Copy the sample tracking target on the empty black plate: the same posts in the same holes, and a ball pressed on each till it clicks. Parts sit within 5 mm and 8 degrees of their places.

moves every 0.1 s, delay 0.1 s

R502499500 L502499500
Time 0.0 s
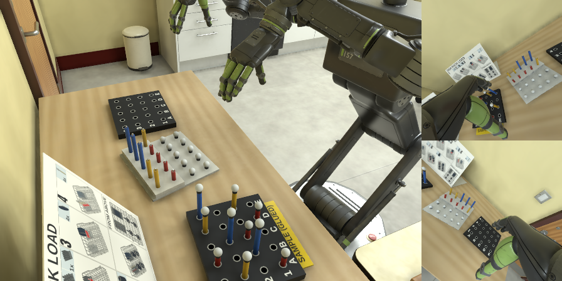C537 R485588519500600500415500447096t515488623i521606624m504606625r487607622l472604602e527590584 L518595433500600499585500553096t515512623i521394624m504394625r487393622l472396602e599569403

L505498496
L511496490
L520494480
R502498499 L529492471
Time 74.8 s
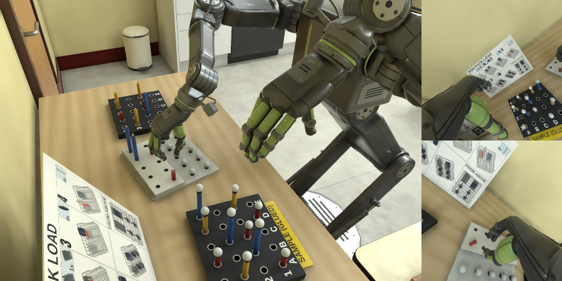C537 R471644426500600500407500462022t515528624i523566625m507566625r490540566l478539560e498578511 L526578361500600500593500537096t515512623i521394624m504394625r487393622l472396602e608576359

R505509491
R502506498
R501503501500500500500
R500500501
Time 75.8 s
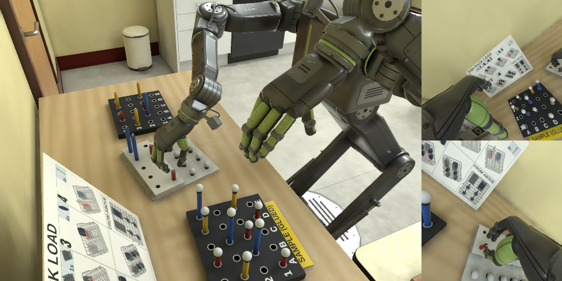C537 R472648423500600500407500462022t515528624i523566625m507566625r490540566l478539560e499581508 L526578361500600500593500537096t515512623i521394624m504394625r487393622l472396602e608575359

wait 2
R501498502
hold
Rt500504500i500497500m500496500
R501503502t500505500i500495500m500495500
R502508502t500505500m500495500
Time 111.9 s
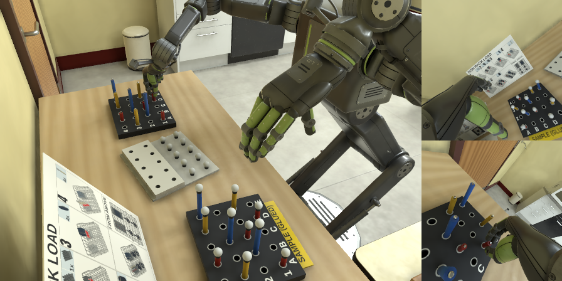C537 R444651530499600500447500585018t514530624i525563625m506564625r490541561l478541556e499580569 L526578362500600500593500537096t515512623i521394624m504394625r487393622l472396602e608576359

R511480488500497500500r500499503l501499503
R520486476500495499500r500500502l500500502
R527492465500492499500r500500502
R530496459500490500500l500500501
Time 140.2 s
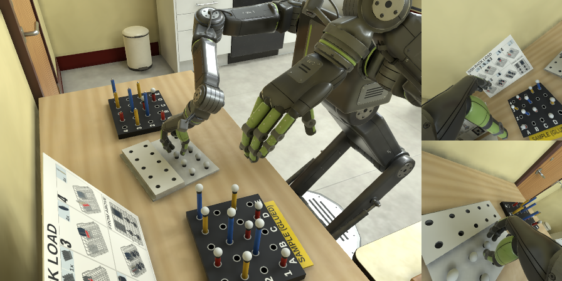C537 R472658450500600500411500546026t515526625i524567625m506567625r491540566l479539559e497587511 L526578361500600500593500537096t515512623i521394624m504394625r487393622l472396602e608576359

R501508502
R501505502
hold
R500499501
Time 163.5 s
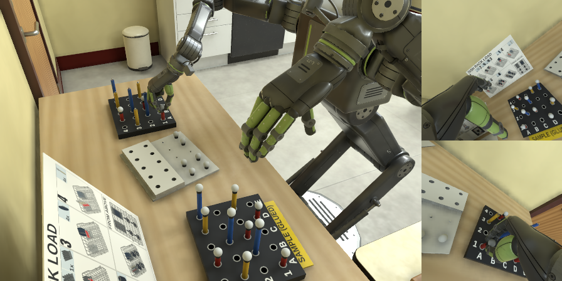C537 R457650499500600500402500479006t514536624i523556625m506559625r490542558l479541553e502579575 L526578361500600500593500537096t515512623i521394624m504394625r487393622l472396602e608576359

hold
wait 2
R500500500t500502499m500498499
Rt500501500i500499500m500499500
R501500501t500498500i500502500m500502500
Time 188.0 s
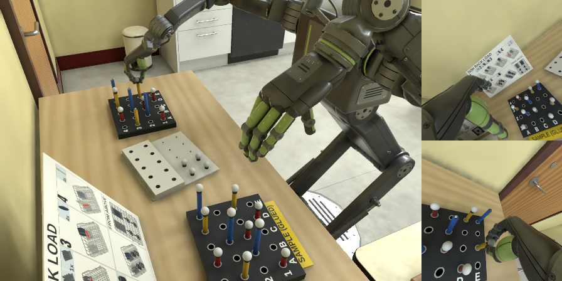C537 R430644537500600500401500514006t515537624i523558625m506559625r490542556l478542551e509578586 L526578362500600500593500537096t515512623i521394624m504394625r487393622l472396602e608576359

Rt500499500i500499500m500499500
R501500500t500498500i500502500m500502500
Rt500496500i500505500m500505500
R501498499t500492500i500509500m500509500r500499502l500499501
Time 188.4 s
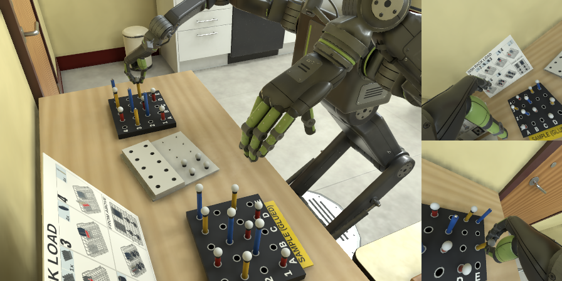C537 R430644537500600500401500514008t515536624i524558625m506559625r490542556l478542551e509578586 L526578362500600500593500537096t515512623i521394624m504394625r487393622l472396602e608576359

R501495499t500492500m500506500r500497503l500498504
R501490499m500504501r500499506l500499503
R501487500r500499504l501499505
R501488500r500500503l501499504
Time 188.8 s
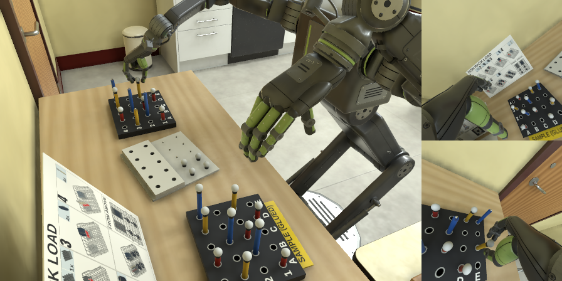C537 R430642537500600500401500514024t515528624i524567625m506567625r490540559l478540554e509578586 L526578362500600500593500537096t515512623i521394624m504394625r487393622l472396602e608576359

R501490501r500500502l501499504
Rr500500502
Rr500500502l500500502
R501499500r500500502
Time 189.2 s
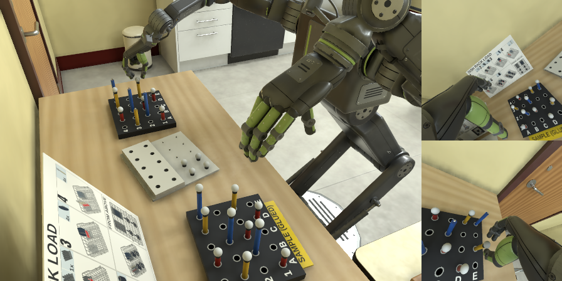C537 R430639537500600500401500514025t515527624i524567625m506568625r490540563l479539559e509577587 L526578362500600500593500537096t515512623i521394624m504394625r487393622l472396602e608576359

Rr500500502
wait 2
R501498500t500503501i500496501m500495500
R500497500
Rt500504500i500495500m500494500
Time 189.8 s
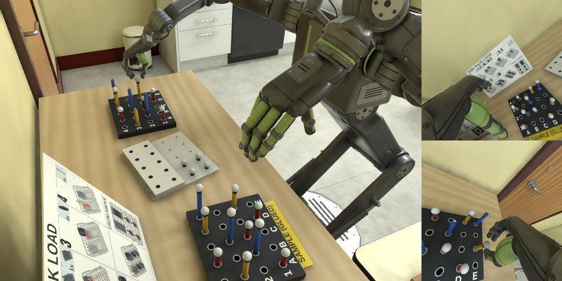C537 R430638537500600500401500514022t515528624i524566626m506565626r490540566l479539560e509576587 L526578362500600500593500537096t515512623i521394624m504394625r487393622l472396602e608576359

R501498501t500505500i500493500m500494500
Rt500505500i500493500m500494500
R501500501t500504500i500494500m500495500
R501501500t500505500
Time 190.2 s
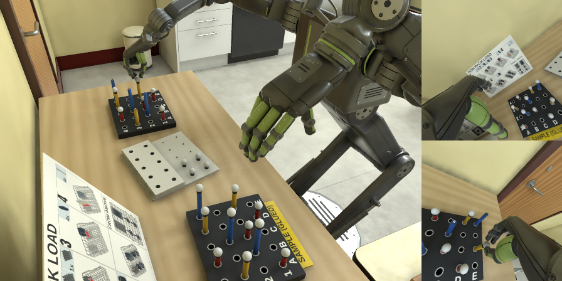C537 R430638537500600500401500514008t515534625i524557626m506557626r490540566l479539560e509576587 L526578362500600500593500537096t515512623i521394624m504394625r487393622l472396602e608576359

R501502500t500505499i500496499m500497499l500500499
R501504500t500503500i500500499m500499500l501500500
R501505500
R501507501
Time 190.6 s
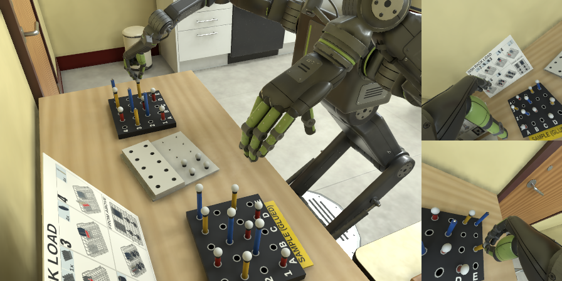C537 R430639536499600500401499514004t516537625i524555625m506556626r490540566l479539560e509577587 L526578362500600500593500537096t515512623i521394624m504394625r487393622l472396602e608576359

R501508501t499501500i500501501
R502508501m500499499
hold
Rt500504499m500498499
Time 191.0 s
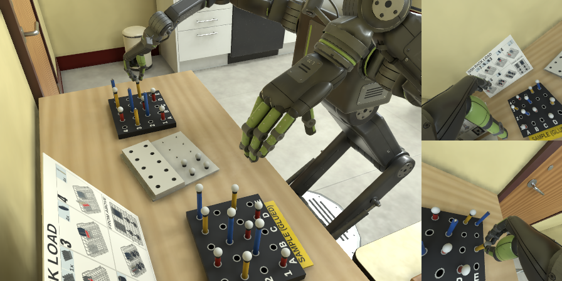C537 R430640536499600500401499514007t515535625i524557626m506558626r490540566l479539560e509577586 L526578362500600500593500537096t515512623i521394624m504394625r487393622l472396602e608576359

Ri500498500m500497499
Ri499498499
R501506502t500505499i499497499m500496499
R501507502t500505498m500496498
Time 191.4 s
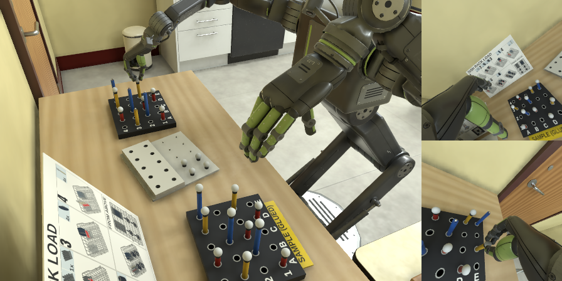C537 R430640536499600500401499514007t515535625i524557626m506558626r490540566l479539560e509577586 L526578361500600500593500537096t515512623i521394624m504394625r487393622l472396602e608576359

R502507502t500506498
Rt501506498m499496498
Rt501507498i500497499m499495498
Rt501508498
R502504502t501501498i500504498m500502498
R502496502t501494498i499509498m500509498
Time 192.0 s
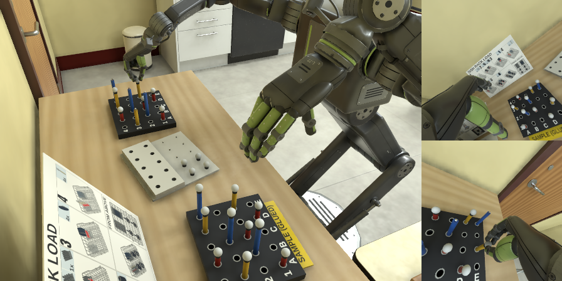C537 R430641536499600500401499514006t514535625i524556626m506557625r490540566l479539560e509577586 L526578361500600500593500537096t515512623i521394624m504394625r487393622l472396602e608576359

R502486501t501493498i499512498m501510498
R505479496t501492500i499510500m501509500
R512480490t500495501i500504501m500504501
R523488479i500500502m500501502
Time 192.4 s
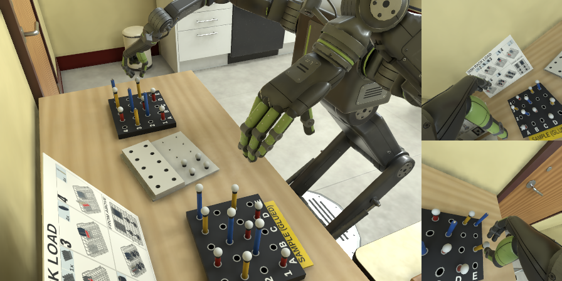C537 R431636535500600500401500514025t515528623i523569624m507568624r490540566l479539560e510576587 L526578362500600500593500537096t515512623i521394624m504394625r487393622l472396602e608576359

R532495468
R537500462t500499501e494494491
R539503460e491493486
R540505460500500499500e488493480
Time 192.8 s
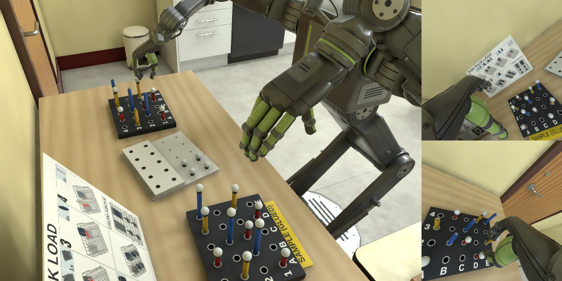C537 R443634524499600500401499514026t515526624i523568626m506568625r490540566l479539560e509574585 L526578362500600500593500537096t515512623i521394624m504394625r487393622l472396602e608576359

R539506459
R537505458
R535505456
R533505455
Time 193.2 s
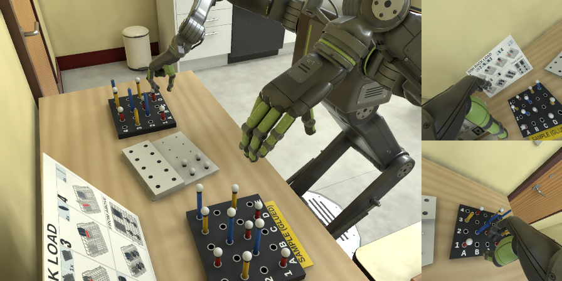C537 R461637504499600500401499514027t515526625i523568626m506568625r490540566l479539560e501571572 L526578362500600500593500537096t515512623i521394624m504394625r487393622l472396602e608576359

R531506453
R529506452e486496450
R527506451
R524505451
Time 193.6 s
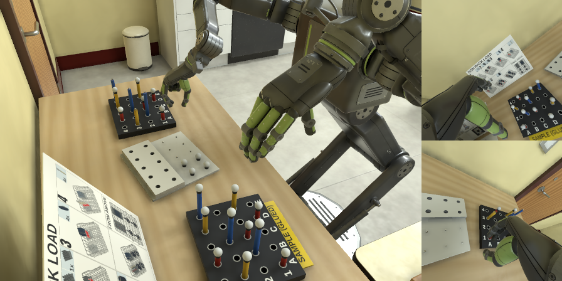C537 R474640483499600500401499514027t515526625i523568626m506568625r490540566l479539560e495570550 L526578361500600500593500537096t515512623i521394624m504394625r487393622l472396602e608576359

R523506450
R522509450
R521512452
R518518458
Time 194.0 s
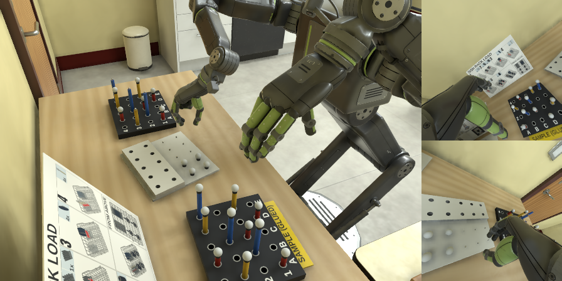C537 R482643464499600500401499514027t515526625i523568626m506568625r490540566l479539560e494573532 L526578361500600500593500537096t515512623i521394624m504394625r487393622l472396602e608576359

R515522466
R509521480
R504516492
R502510499
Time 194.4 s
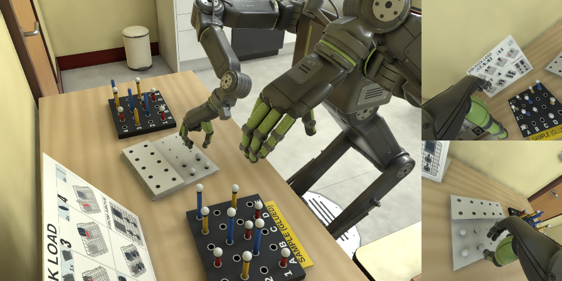C537 R488651448499600501401499514027t515526625i523568626m506568625r490540566l479539560e496579516 L526578361500600500593500537096t515512623i521394624m504394625r487393622l472396602e608576359

R501505501
R501502501
hold
hold
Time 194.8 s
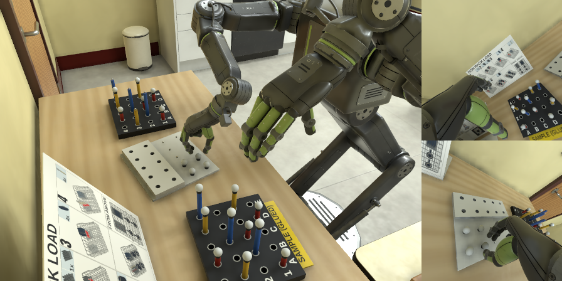C537 R489655448499600500401499514027t515526625i523568626m506568625r490540566l479539560e496581514 L526578361500600500593500537096t515512623i521394624m504394625r487393622l472396602e608576359

hold
R501508502
R502516502
R502515501
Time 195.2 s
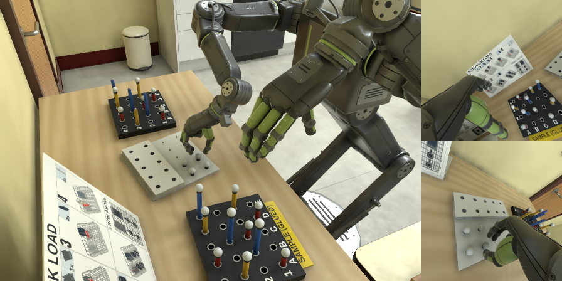C537 R489657448500600500401500514027t515526625i523568626m506568625r490540566l479539560e496583514 L526578361500600500593500537096t515512623i521394624m504394625r487393622l472396602e608576359

R501509501
R501504501
hold
R500499501
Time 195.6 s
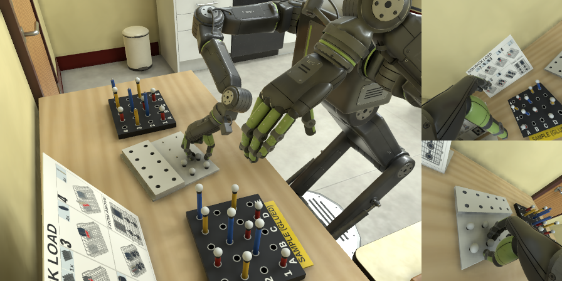C537 R489661448499600500401499514027t515526625i523568626m506568625r490540566l479539560e497585513 L526578361500600500593500537096t515512623i521394624m504394625r487393622l472396602e608576359

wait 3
Rt500506500i500494500m500495500
hold
Ri500494500m500495500
Rt500505500i500494500m500494500
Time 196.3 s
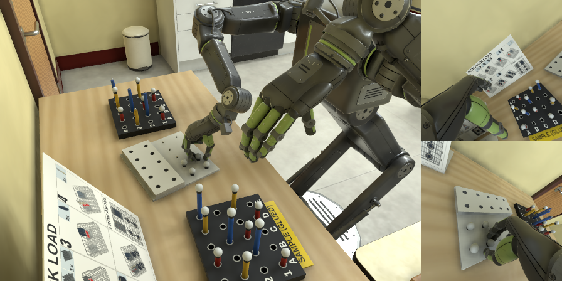C537 R489661448499600500401499514019t515530625i523564626m506564626r490540566l479539560e497585513 L526578361500600500593500537096t515512623i521394624m504394625r487393622l472396602e608576359

Rt500505500i500494500m500495500
Rt500505500m500494500
Rt500503499i500498499m500498499
R501500501t500507497i500497498m500497497r500501498l500500498
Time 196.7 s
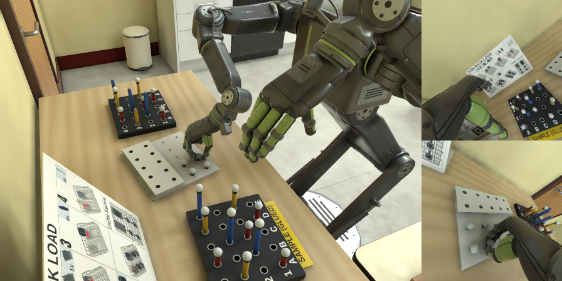C537 R489661448499600500401499514011t515533625i524558626m507560626r490540566l479539560e497585513 L526578361500600500593500537096t515512623i521394624m504394625r487393622l472396602e608576359

Rt500508497m499497497r500500497l500500497
Rt500510497i499496499m499495498
Rt501507498i499496499m500495499r500500497l501500497
Rr500500497
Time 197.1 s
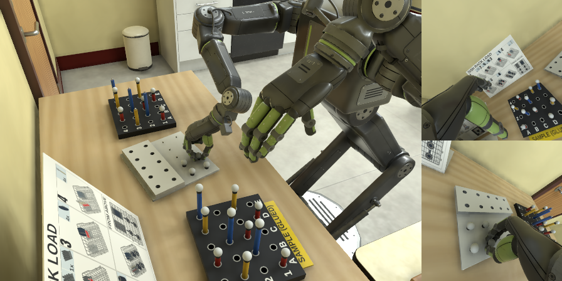C537 R489661448499600500401499514006t515537624i524557625m506559625r490540563l479539557e497585513 L526578361500600500593500537096t515512623i521394624m504394625r487393622l472396602e608576359

R499494502t500505499m500494498l501500498
R498487504r500500497l500500498
R490480510l500500498
R478478519
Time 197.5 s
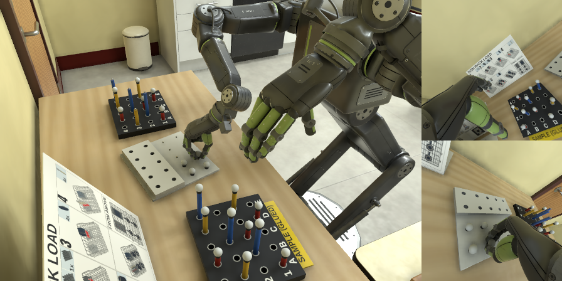C537 R488659448499600500401499514005t516537624i523555625m506559625r491540560l480539555e496584514 L526578361500600500593500537096t515512623i521394624m504394625r487393622l472396602e608576359

R467479527t500507498r500501498l500501498
R461482532
R459483535
R458484535t499507498r499501499l500501499
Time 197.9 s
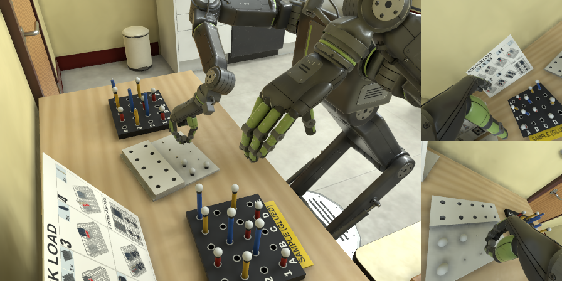C537 R474650460500600500401500514005t516537624i523555625m506558625r491541558l479540552e493577532 L526578362500600500593500537096t515512623i521394624m504394625r487393622l472396602e608576359

R458484534
R458483534
R459483535r500501499l500501499
R458484535
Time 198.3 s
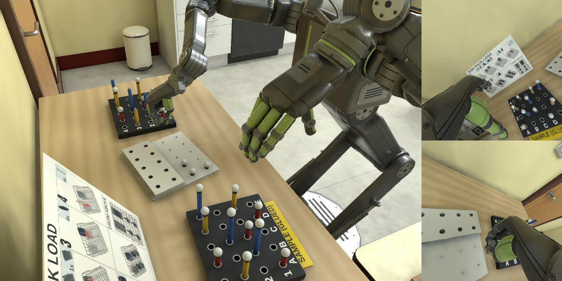C537 R458644473500600500401500514005t515537624i523555625m506558625r490541557l479541552e493574543 L526578361500600500593500537096t515512623i521394624m504394625r487393622l472396602e608576359

R459486534
R463490531
R472496524
R483503515
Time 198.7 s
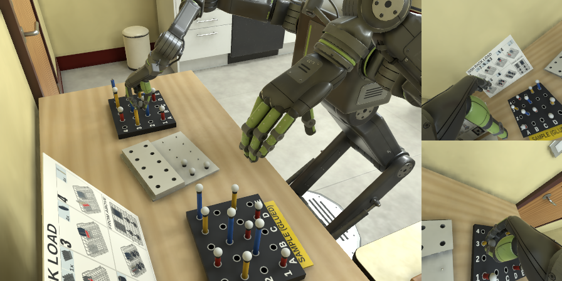C537 R440638486500600500401500514005t515537624i523555625m506558625r490542556l478542551e495574553 L526578361500600500593500537096t515512623i521394624m504394625r487393622l472396602e608576359

R493507507
R498506503
R500502501
R501500501
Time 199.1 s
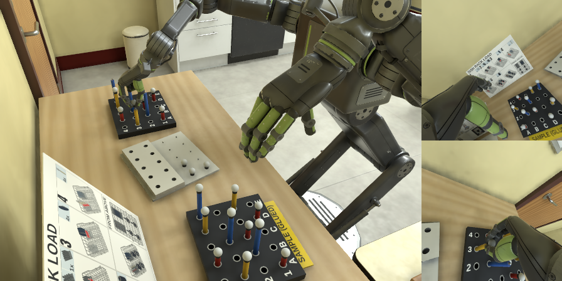C537 R435641490500600500401500514005t515537624i523555625m506558625r490542556l478542551e495576554 L526578361500600500593500537096t515512623i521394624m504394625r487393622l472396602e608576359

hold
hold
R501500501
R501502501
R502503501
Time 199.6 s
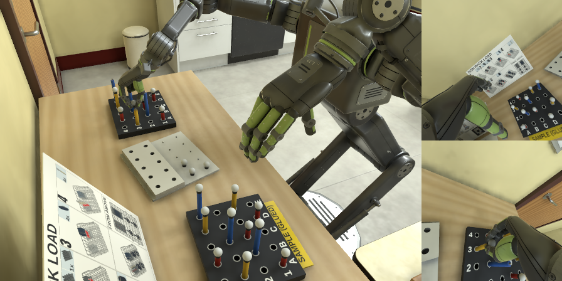C537 R435641490500600500401500514005t515537624i523555625m506558625r490542556l478542551e495576554 L526578361500600500593500537096t515512623i521394624m504394625r487393622l472396602e608576359

R502503501
R501502501
R500502502
R500501502
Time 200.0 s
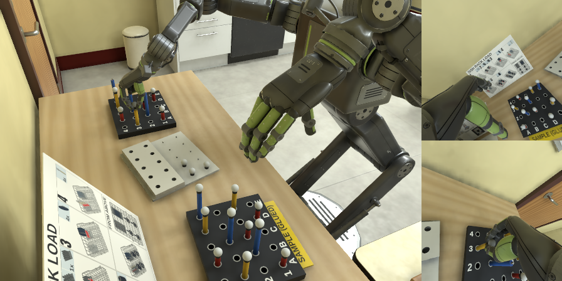C537 R436643490500600500401500514005t515537624i523555625m506558625r490542556l478542551e495576554 L526578361500600500593500537096t515512623i521394624m504394625r487393622l472396602e608576359

R500501502
R501501501
hold
hold
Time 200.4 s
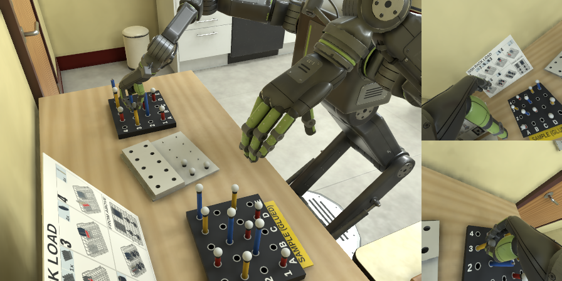C537 R435644491500600500401500514005t515537624i523555625m506558625r490542556l478542551e495577554 L526578361500600500593500537096t515512623i521394624m504394625r487393622l472396602e608576359

hold
R500500501t500503499i500499500m500497499
R500501501t501500500i500499500m500499500
R501501501t500498500i500502500m500502500
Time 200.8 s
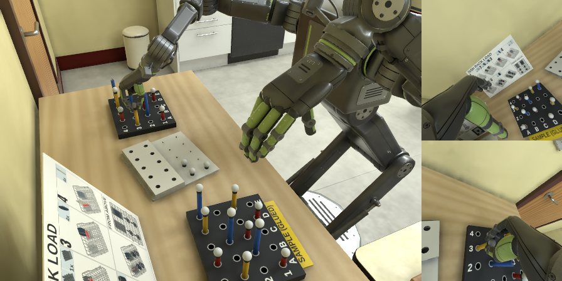C537 R435644491500600500401500514005t516536624i523555625m506558625r490542556l478542551e494577554 L526578361500600500593500537096t515512623i521394624m504394625r487393622l472396602e608576359

R502500501t500496500i500505500m500505500
R502497501t499491500i501511500m500510500r500499502l500499501
R502495500i500510500m500508500r500497503l501497503
R501491500m500504500r500499506l500499504
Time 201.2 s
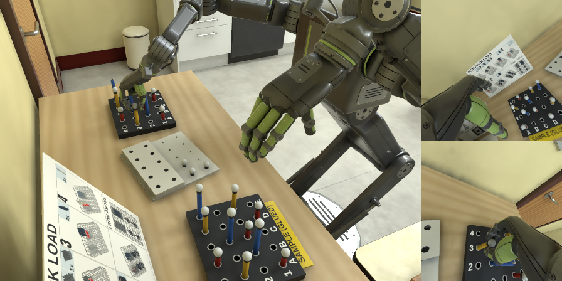C537 R436643490500600500401500514021t515529624i524564625m506567625r490541558l478541552e495577554 L526578361500600500593500537096t515512623i521394624m504394625r487393622l472396602e608576359

R501488501r500499504l500499503
R500487501i500501501r500500503l500499506
R500489501r500500502e501493500
Rr500500502e500495498
